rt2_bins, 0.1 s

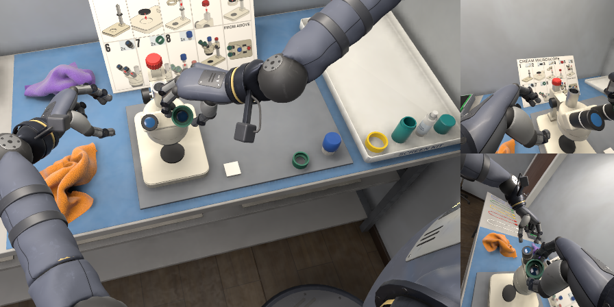R 546 69 1079, 30 19 -94, 79 51 35, 35, tips 15 22 124, 24 71 125, 6 72 125, -10 43 56, -22 42 51. L 669 172 1035, -10 -65 -75, -89 40 -24, 56, tips 15 -11 124, 24 -82 126, 6 -83 126, -10 -40 66, -21 -39 60. Base. Camera 158 287 1671, 39 -34 -86, -63 -78 2

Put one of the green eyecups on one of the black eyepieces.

0 129 128 127 128 128 128 203 128 128 128 128 128 128 128 128 128 128 128 128 128 128 128 128 128 128 128 128 128 105 128 128 128 128 128 128 128 128 128 128 128 128 128 128 128 128 128 128
